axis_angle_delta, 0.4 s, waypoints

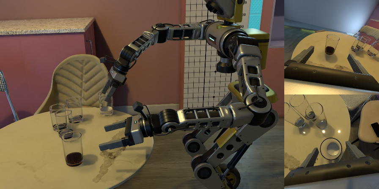R 609 107 823, 53 10 -84, 19 -98 0, 89. L 584 497 825, 96 -7 -25, -7 -100 0, 110. Camera 499 1330 1287, -4 -93 -36, -100 5 -3

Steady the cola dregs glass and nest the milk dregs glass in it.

right position: 0.4 0.1 -0.7; rotation: 0.31 -0.95 0.00 0.2
left position: 0.0 0.0 0.0
